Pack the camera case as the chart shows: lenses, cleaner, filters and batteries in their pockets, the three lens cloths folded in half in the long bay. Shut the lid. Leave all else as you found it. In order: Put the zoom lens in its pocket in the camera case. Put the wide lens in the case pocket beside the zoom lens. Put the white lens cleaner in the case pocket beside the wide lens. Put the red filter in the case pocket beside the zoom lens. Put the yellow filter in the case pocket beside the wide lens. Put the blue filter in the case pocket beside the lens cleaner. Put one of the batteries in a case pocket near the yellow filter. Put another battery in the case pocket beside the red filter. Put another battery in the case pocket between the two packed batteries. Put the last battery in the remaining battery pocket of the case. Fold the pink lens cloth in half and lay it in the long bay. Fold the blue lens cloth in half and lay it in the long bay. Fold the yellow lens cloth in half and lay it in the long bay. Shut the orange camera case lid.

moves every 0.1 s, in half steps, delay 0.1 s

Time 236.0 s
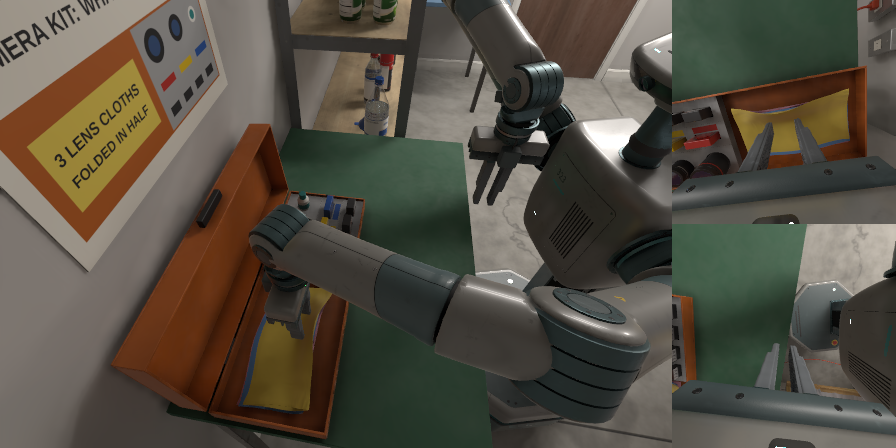C550 R582640391500600500599500484018e565552471 L484658327500600500482500402039e560583287

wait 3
L503498500
L503500500
L504504499
L506508501
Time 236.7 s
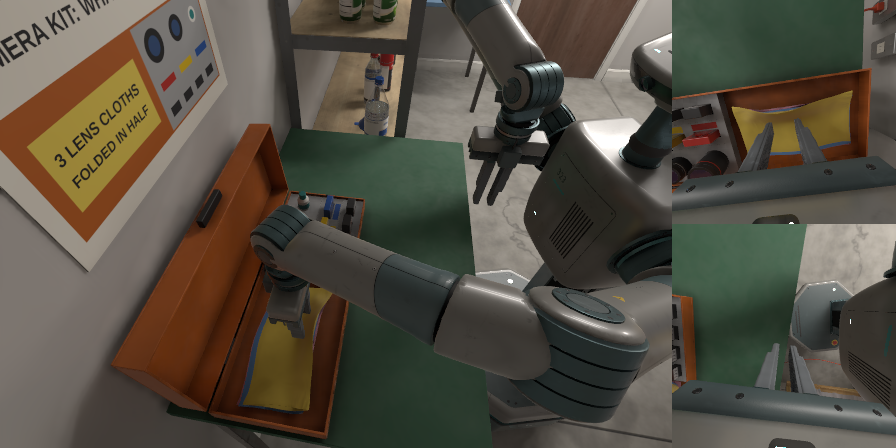C550 R582640391500600500599500484018e565552471 L484658327500600500484500401039e560583287

L507512499
L507514499
L507514499
L507514499
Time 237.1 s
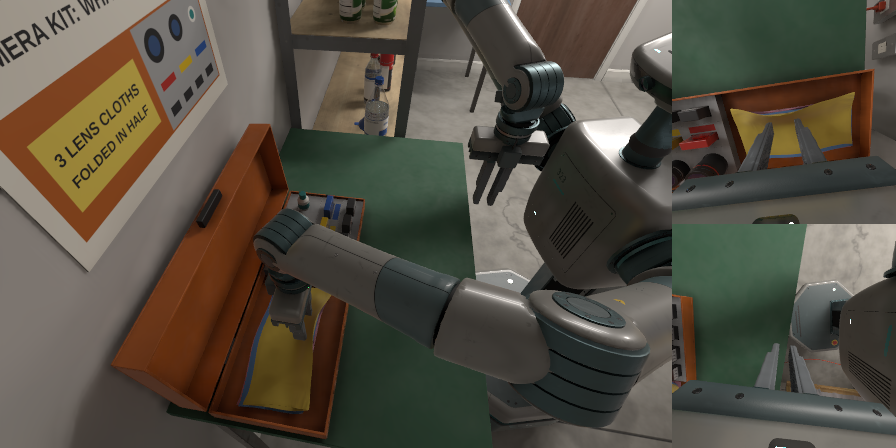C550 R582640391500600500599500484018e565552471 L485660327500600500484500401039e560583286

L507512499
L507512499
L507512499499500498500
L507514499
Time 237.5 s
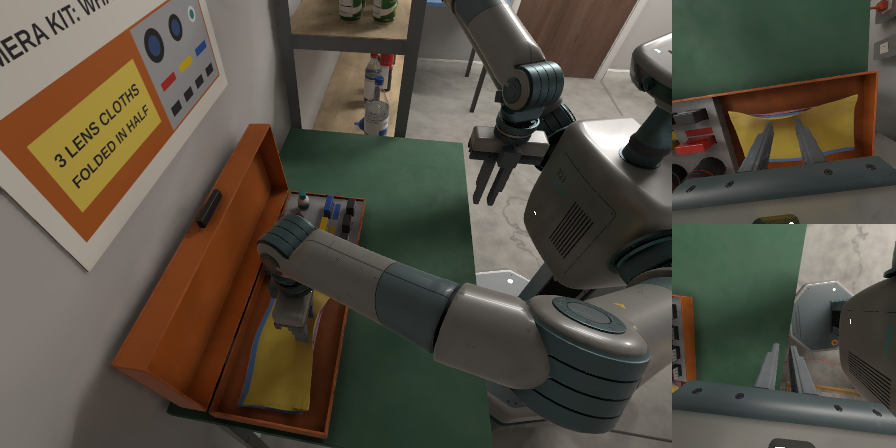C550 R582640391500600500599500484018e565552471 L486663327499600500484500401039e560584285

L507514499e495504504
L507512499e497502503
L507512499
L506512501
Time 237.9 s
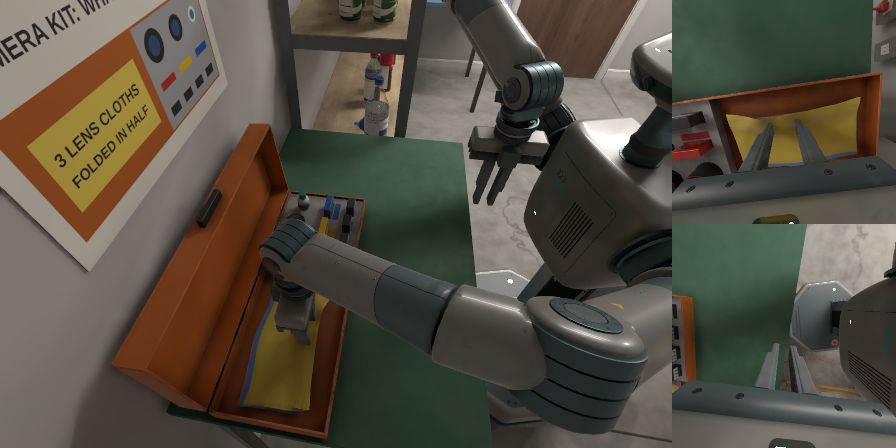C550 R582640391500600500599500484018e565552471 L487665327500600500484500401039e560584285

L506514501
L506514501
L507514499
L507512499
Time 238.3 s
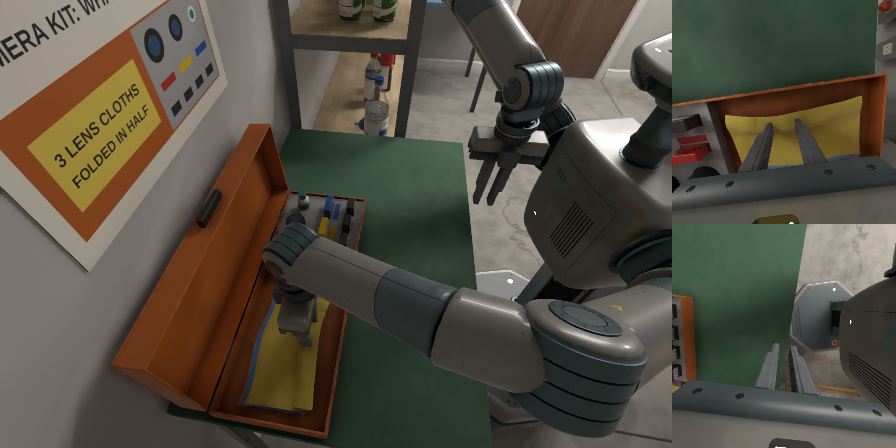C550 R582640391500600500599500484018e565552471 L487668327500600500484500401039e560585285

L507514499
L500498500
hold
hold
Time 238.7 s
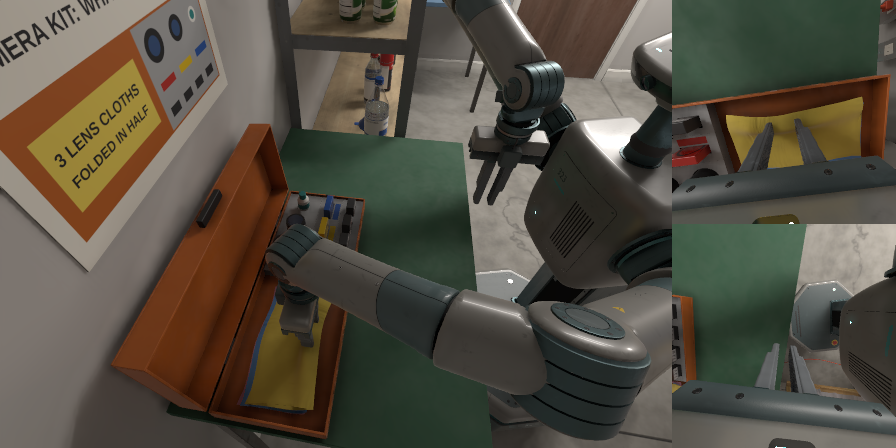C550 R582640391500600500599500484018e565552471 L488668327500600500484500401039e560585284

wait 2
L503498500
hold
L503500500
L504502499
L504504499
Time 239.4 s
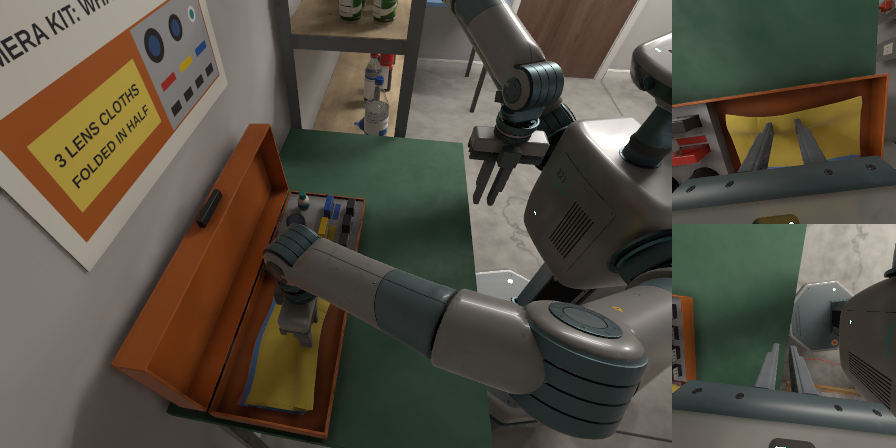C550 R582640391500600500599500484018e565552471 L487668327500600500484500401039e560585284

L506506498
L507508499
L507512499
L509514498
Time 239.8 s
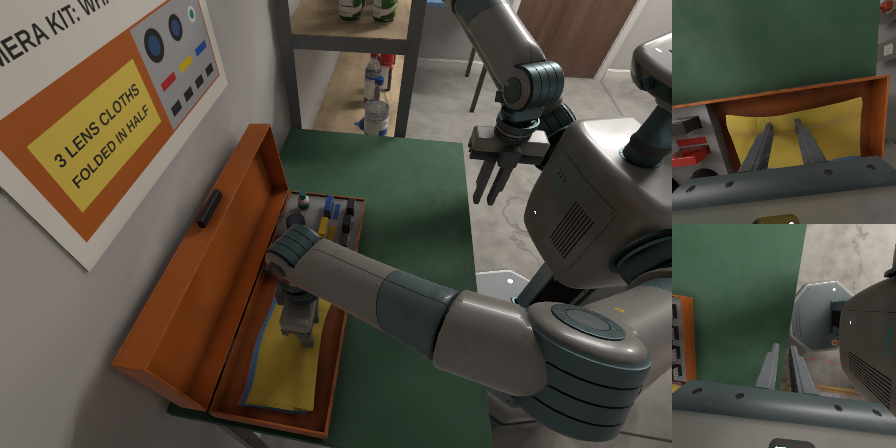C550 R582640391500600500599500484018e565552471 L488668327500600500484500401039e560585284

L500498500
hold
L496490501
hold
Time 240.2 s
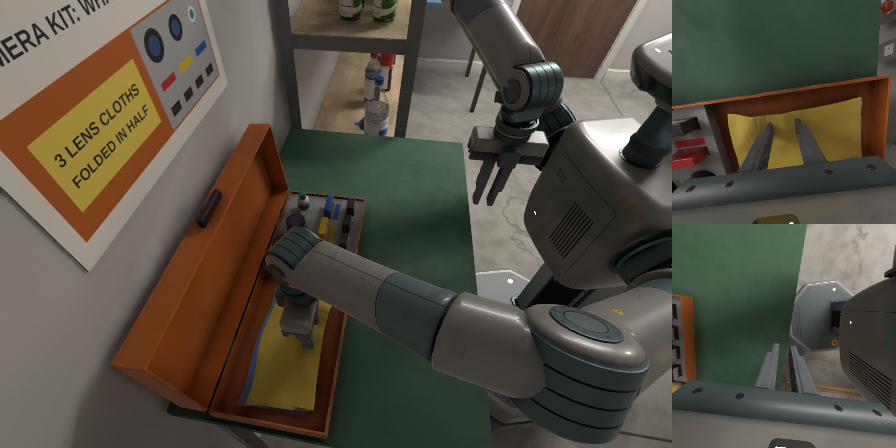C550 R582640391500600500599500484018e565552471 L488669327500600500484500401039e560585284

hold
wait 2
L500494500
L500488500
L503478500501500502500
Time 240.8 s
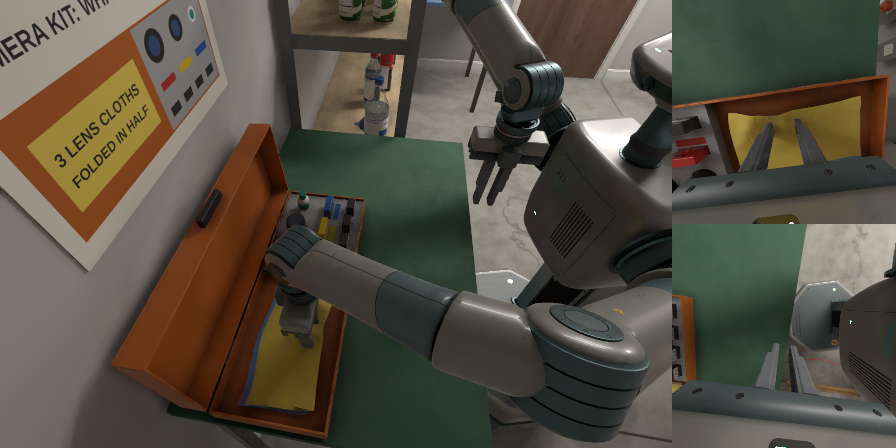C550 R582640391500600500599500484018e565552471 L488668327500600500484500401039e560585284

L503466500
L501454502
L501446504500500503500
L500438510
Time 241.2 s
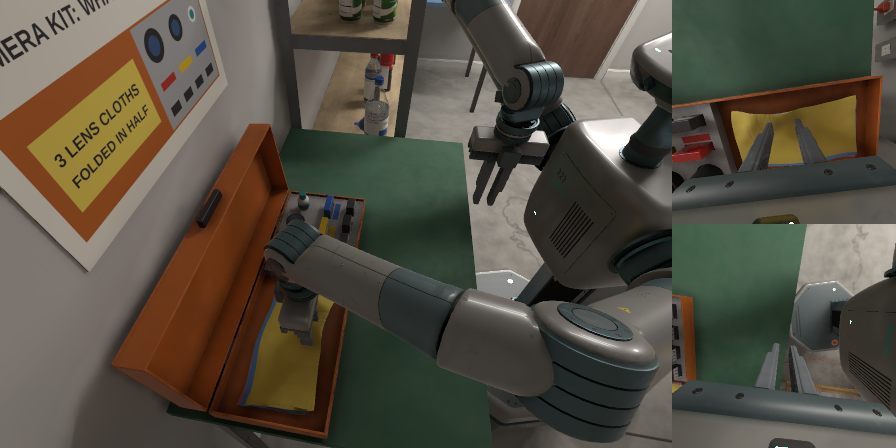C550 R582640391500600500599500484018e565552471 L488664327500600500484500401039e561583284

L500432513501500504500
L500428516501500507500
L498426520502500509500
L498428520
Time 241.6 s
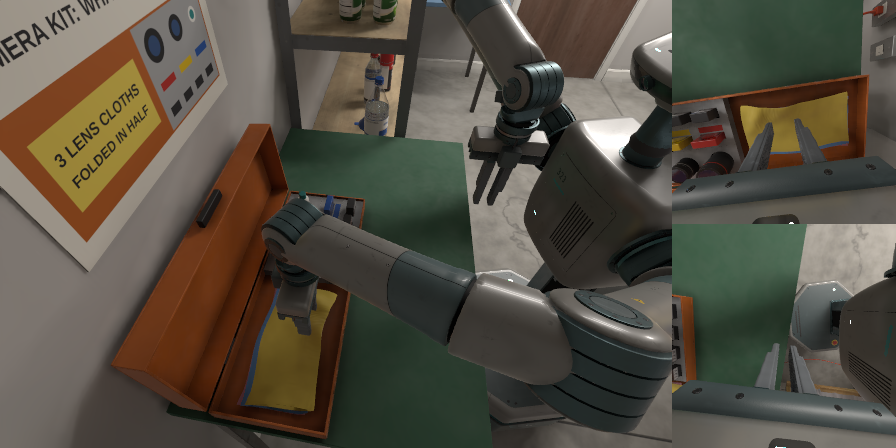C550 R582640391500600500599500484018e565552471 L487654328498600501484500401039e562579285

L498436520501500507500
L498450514
L500464510501500504500
L502478506
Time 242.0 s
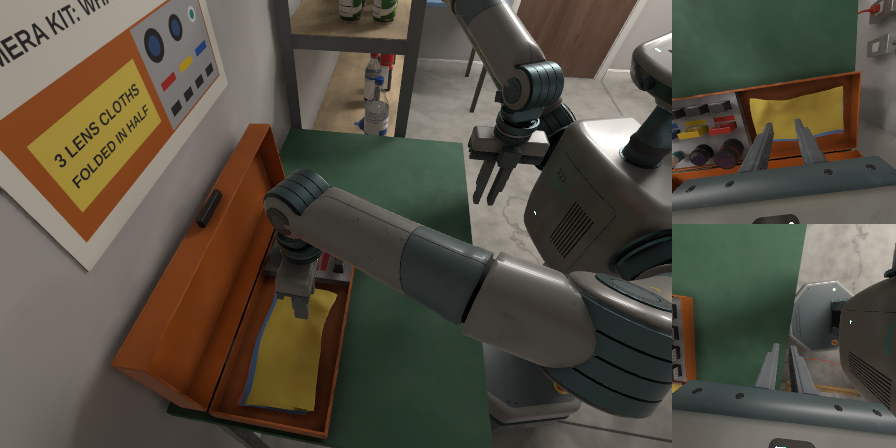C550 R582640391500600500599500484018e565552471 L487644331493600501484500401039e564575287

hold
hold
hold
hold
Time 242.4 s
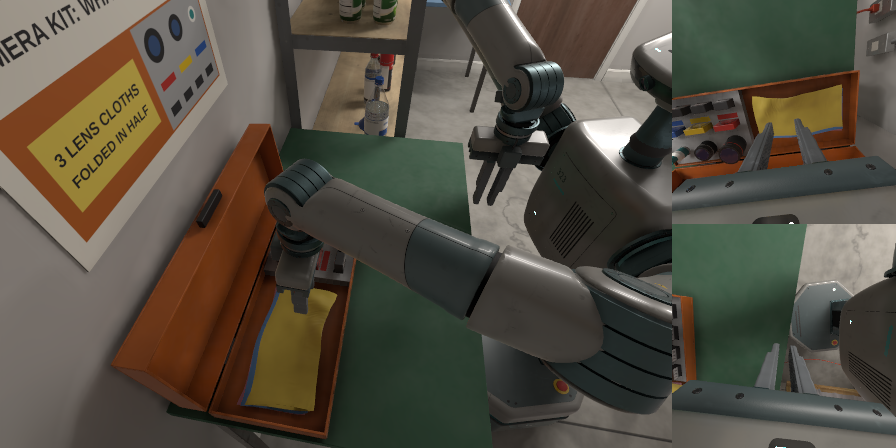C550 R582640391500600500599500484018e565552471 L487641332493600501484500401039e565574287

L498490504500500503540
L493480511499500506540e500490516
L483464521500500510540e502484522
L475446530501500514534e503478529
L466428540503500520500
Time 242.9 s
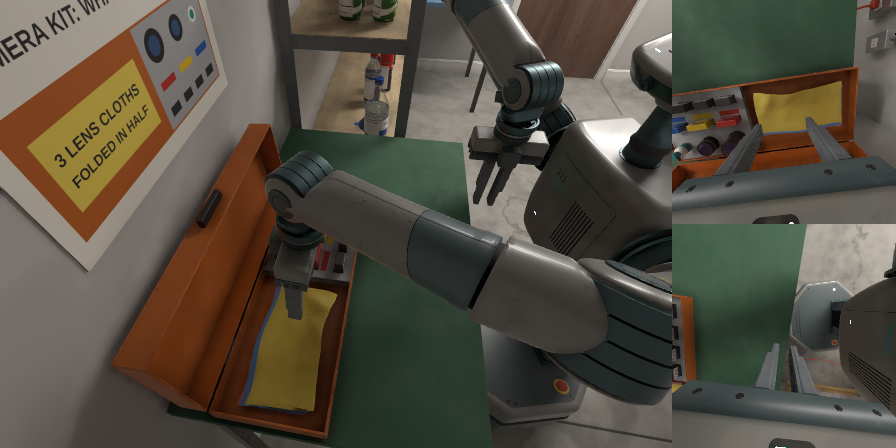C550 R582640391500600500599500484018e565552471 L485638334489599501484500401079e565572288

L458414547504500525500
L453406550506500526500
L452402552504500527500
L452404552503500526500
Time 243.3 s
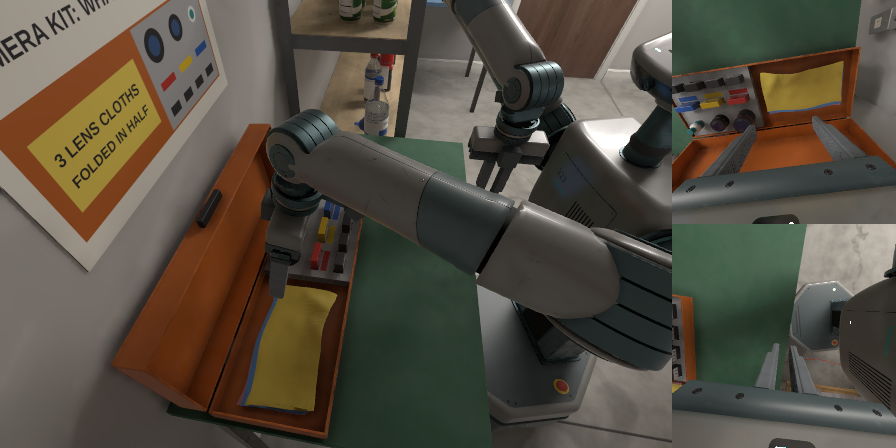C550 R582640391500600500599500484018e565552471 L478625341477597504484500401103e566568293

L452408552503500526500
L451420547503500523500
L447436543505500522500
L445456537503500520500
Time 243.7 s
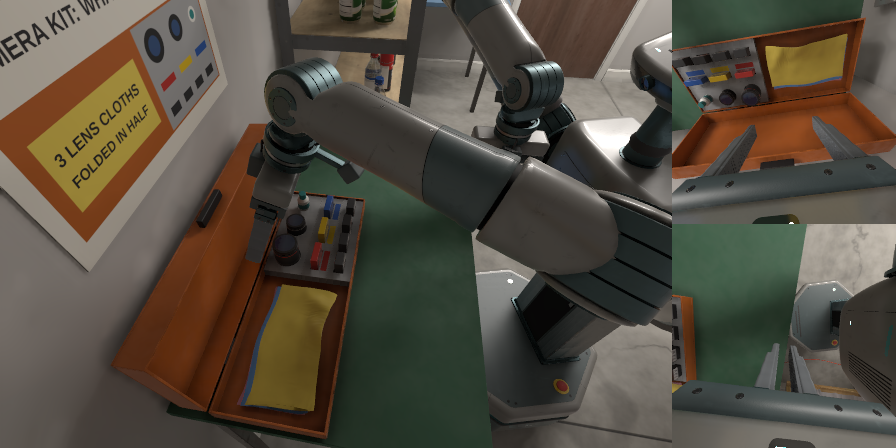C550 R582640391500600500599500484018e565552471 L470611349464593505484500401103e566564301

L442472534504500517500
L441482529501500514500
L440486528501500514500
L440488528501500514500
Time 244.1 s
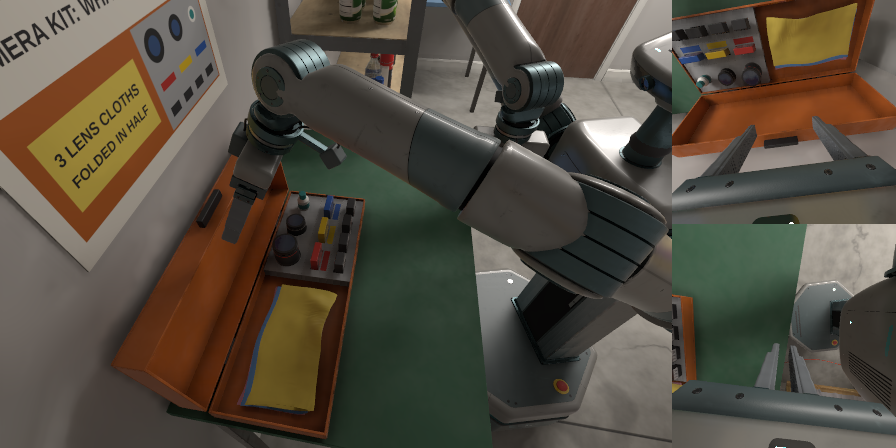C550 R582640391500600500599500484018e565552471 L460607354456590507484500401103e563565309

L442490526503500513500
L448490524502500512500
L455490521502500512500
L467492516
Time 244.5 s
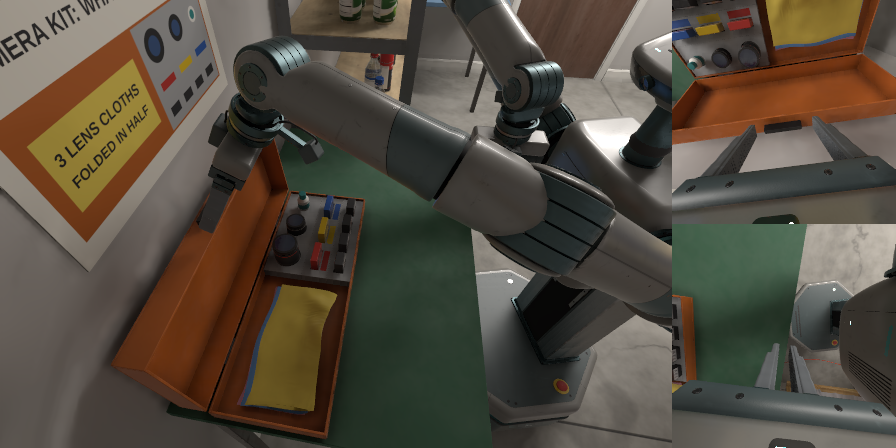C550 R582640391500600500599500484018e565552471 L451605358451587508484500401103e559569317

L476492512501500507500
hold
hold
hold
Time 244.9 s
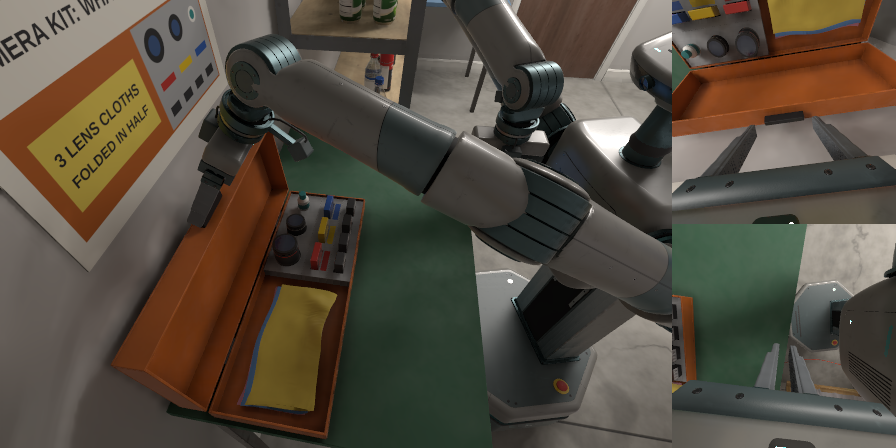C550 R582640391500600500599500484018e565552471 L447604360448585508484500401103e557572322

hold
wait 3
L505500496
hold
hold
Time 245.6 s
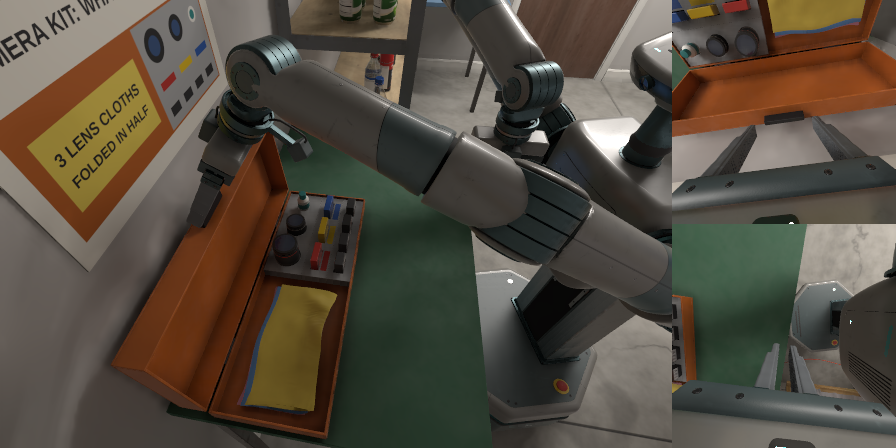C550 R582640391500600500599500484018e565552471 L447605360448585508484500401103e557572322

hold
hold
L503498500500500500493
L503502500
L501506502500500500495
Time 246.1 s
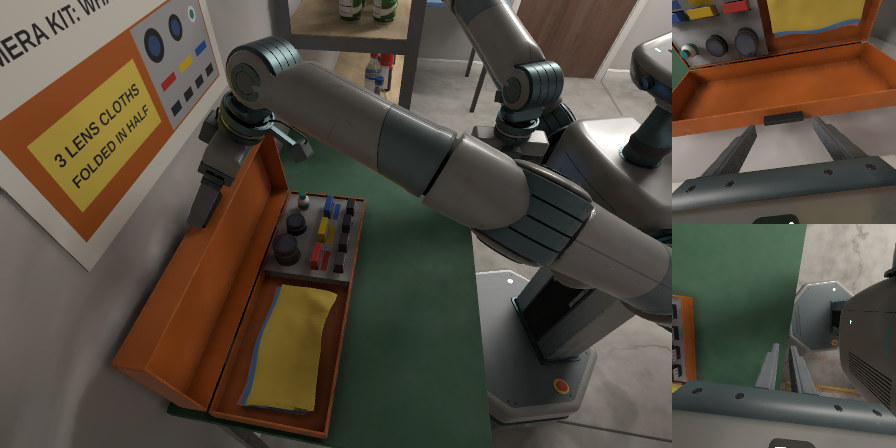C550 R582640391500600500599500484018e565552471 L447605360448585508484500401096e557572321

L500510500
L499512498
L499512498
L498512501
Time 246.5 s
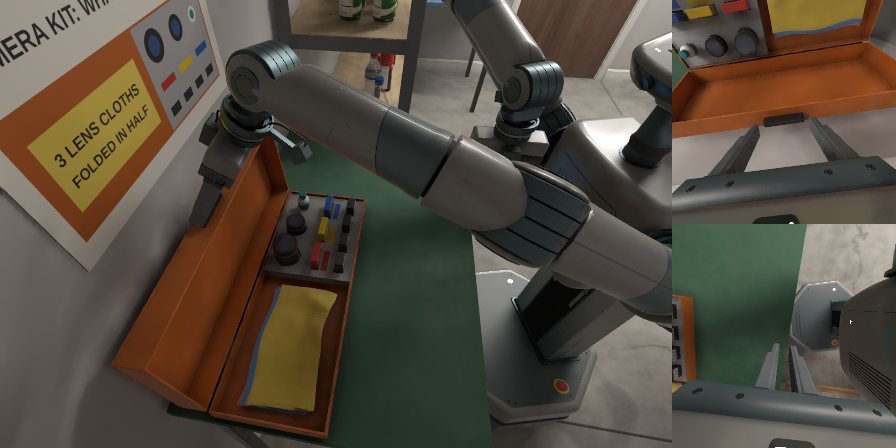C550 R582640391500600500599500484018e565552471 L446606360448585508484500401091e557572321

L498512501
L498514501
L498514501
L500512500
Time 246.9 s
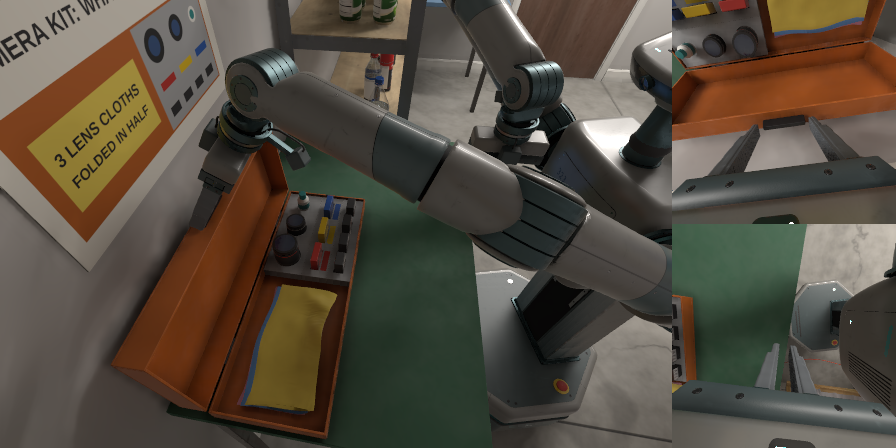C550 R582640391500600500599500484018e565552471 L446608360448585508484500401091e556573321

L500508500
hold
hold
hold
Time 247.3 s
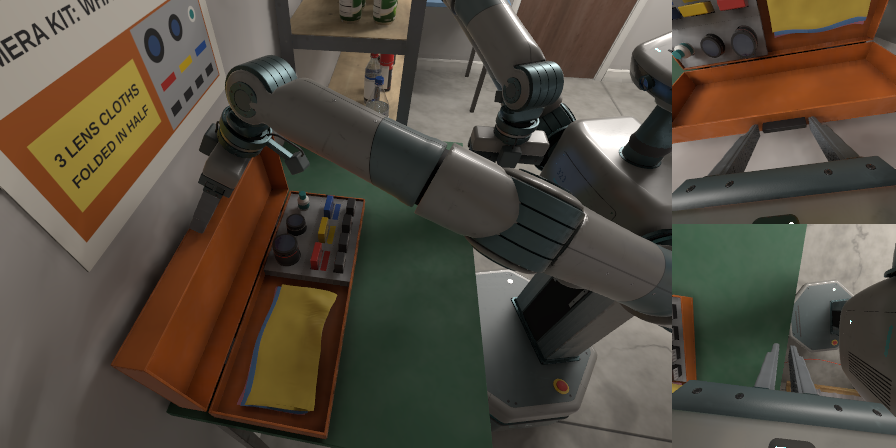C550 R582640391500600500599500484018e565552471 L445610360448585508484500401091e556574321

L503500500503500500494
hold
L504498499501500502494
hold
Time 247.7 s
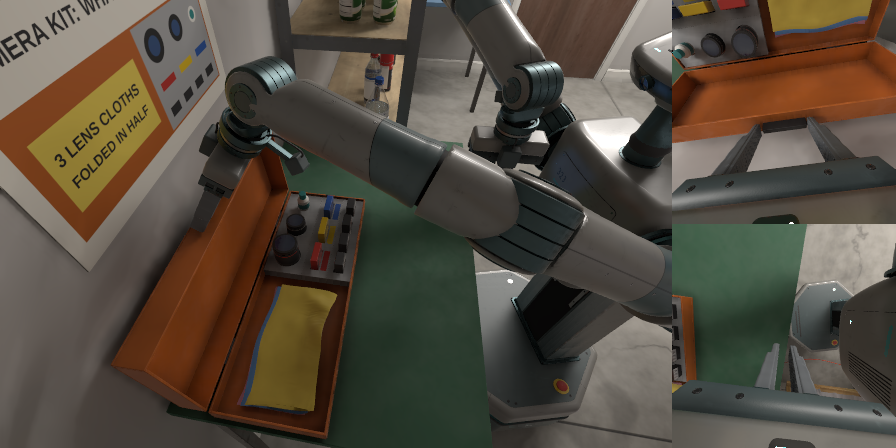C550 R582640391500600500599500484018e565552471 L445611360448585509484500401085e556574320

L503498500500500500494
hold
hold
hold
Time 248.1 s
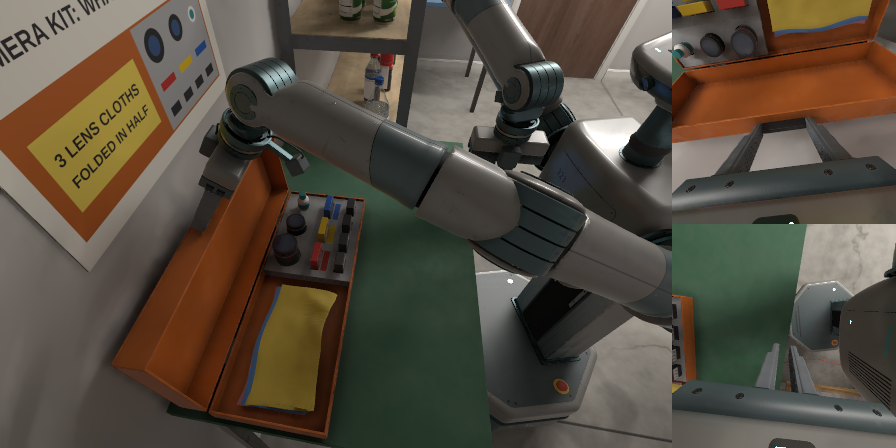C550 R582640391500600500599500484018e565552471 L445611360447585509484500401080e556574320

hold
L506498501
L510496500
L514496499501500502500
L520494499
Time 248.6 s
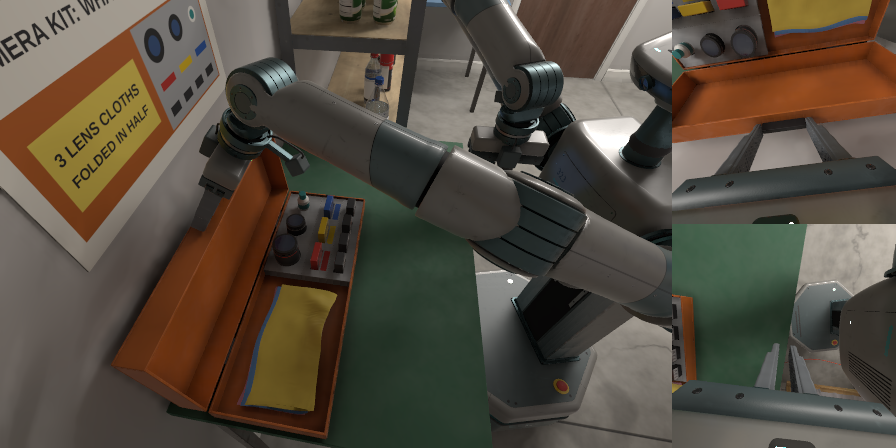C550 R582640391500600500599500484018e565552471 L445611360447585509484500401080e556574320

L526494497500500503500e517478476
L533494496
L539494497500500503500
L543494496500498503500
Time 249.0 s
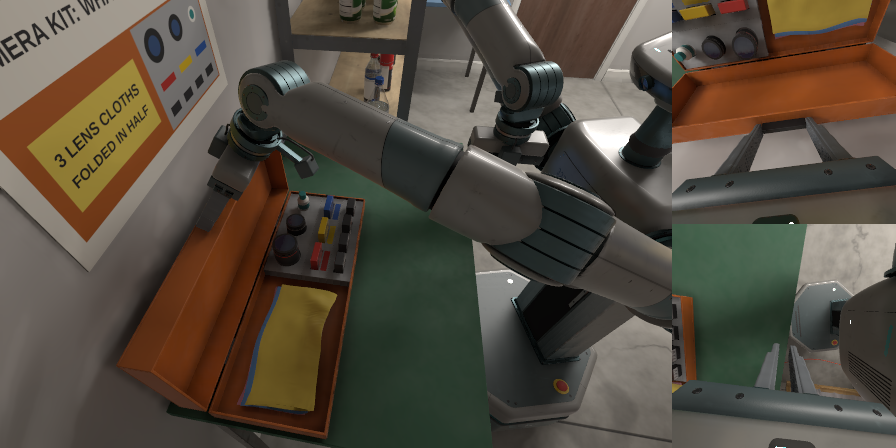C550 R582640391500600500599500484018e565552471 L448610359445583509484500401080e559570315

L545494495501498504500
L545496495
L545496495501500504500
L545498495
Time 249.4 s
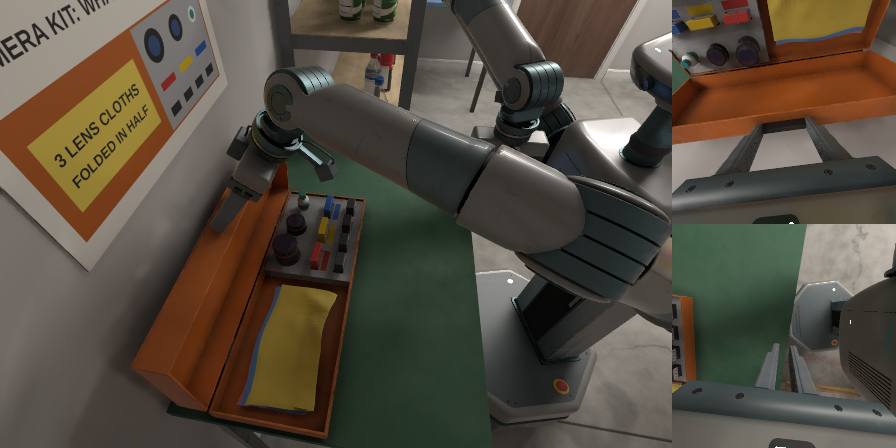C550 R582640391500600500599500484018e565552471 L454609358443582509484500401080e564565307

L543498496501500504500
L543500496501500504500
L543502496501498504500
L543502496
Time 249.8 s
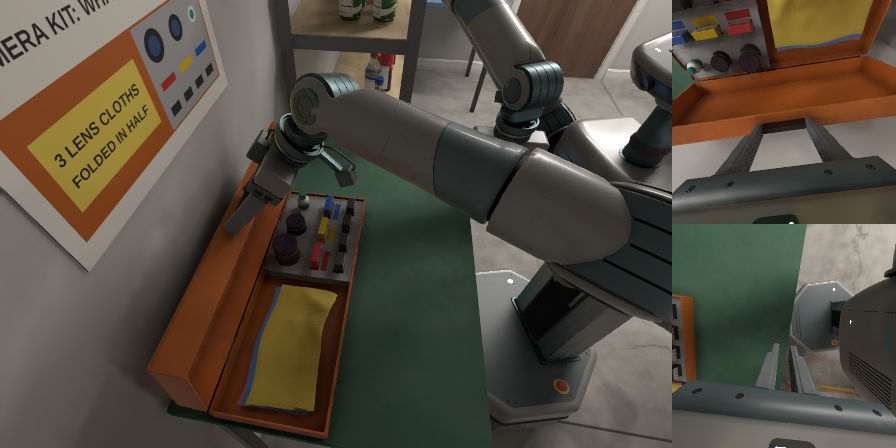C550 R582640391500600500599500484018e565552471 L460610357440580510484500401080e569561301

L543504496500500503500
L543504496501500504500
L543506496501498504500
L543506496501498504500
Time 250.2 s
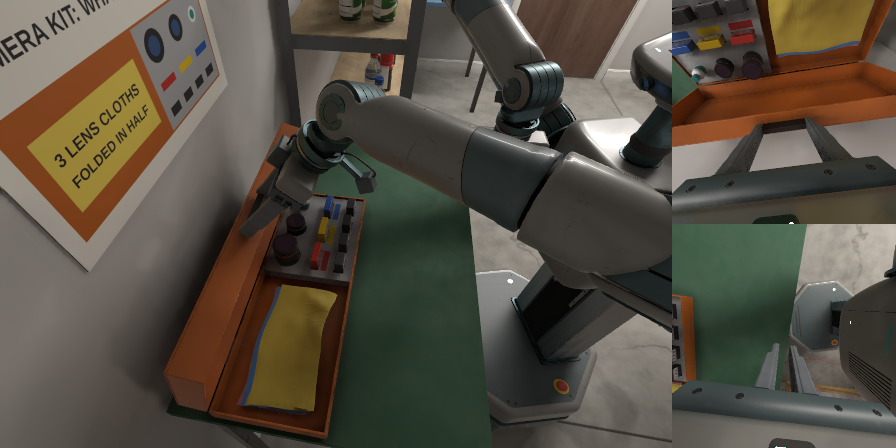C550 R582640391500600500599500484018e565552471 L467610356438578510484500401080e574558296

L543508496
L542508497500498503500
L542510497501498504500
L542510497
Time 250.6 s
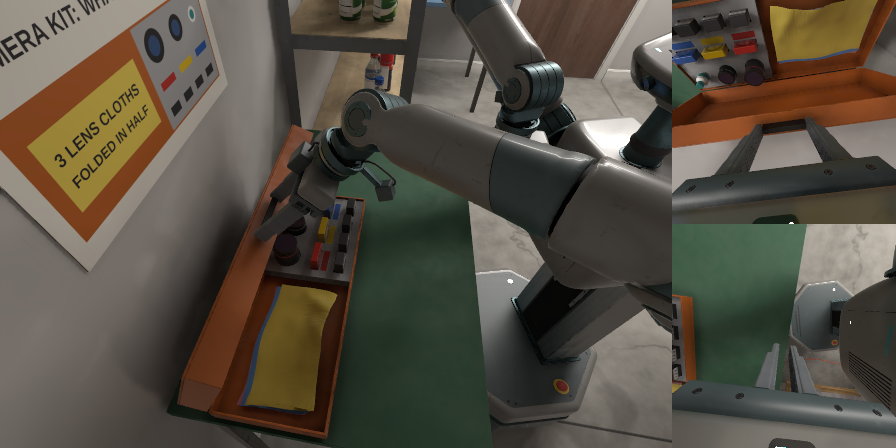C550 R582640391500600500599500484018e565552471 L473612355436576510484500401080e578555291

L540512499501500504500e526486487
L539512497501500504500
L539514497501500504500
L537514498501500504500
